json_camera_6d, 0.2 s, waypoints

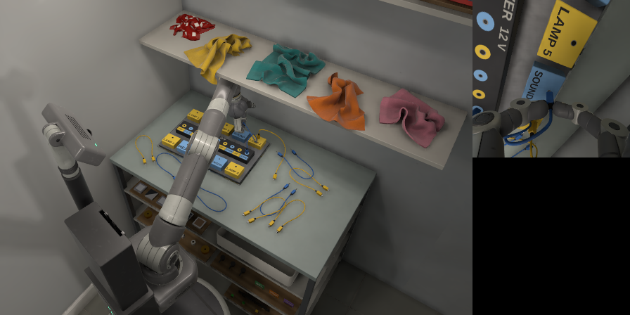R 32 -143 1893, 22 64 74, 19 -77 61, 4, tips 0 -16 159, 30 125 156, 0 12 161, -30 125 157. Base. Camera 1381, 0 -67 -74
{"arm": {"position": [0.032, -0.143, 1.893], "rotation": [-0.959, -0.006, 0.285, 0.187, -0.768, 0.613], "gripper": 0.004, "thumb": [0.000, -0.016, 0.159], "index": [0.030, 0.125, 0.156], "middle": [0.000, 0.012, 0.161], "ring": [-0.030, 0.125, 0.157]}, "base": [0.000, 0.000, 0.000]}

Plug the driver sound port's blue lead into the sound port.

{"arm": {"position": [0.032, -0.142, 1.893], "rotation": [-0.959, -0.005, 0.285, 0.187, -0.767, 0.614], "gripper": 0.000, "thumb": [0.000, -0.008, 0.154], "index": [0.030, 0.121, 0.160], "middle": [0.000, 0.000, 0.153], "ring": [-0.030, 0.121, 0.160]}, "base": [0.000, 0.000, 0.000]}
